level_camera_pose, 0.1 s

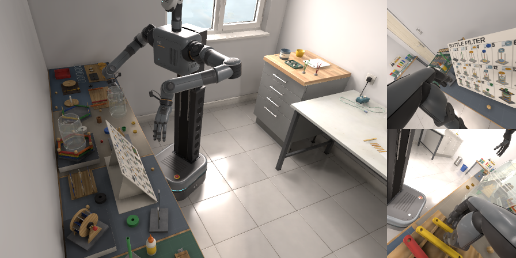R -501 1114 1779, -1 100 0, 59 1 -80, 19, tips 17 29 123, 25 65 125, 6 65 124, -13 40 67. L -121 871 1113, 1 100 0, 16 0 99, 96, tips 17 13 122, 29 -106 123, 6 -107 125, -18 -107 121. Base. Camera 1143, 3 61 80, 100 -6 0
R375779695499600500559501420019t500500500i500500500m500500500r500500500 L470718528501600500516500599096t500500500i500500500m500500500r500500500 B500500500

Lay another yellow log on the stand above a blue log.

R375780695t500501500m500501500r500500499
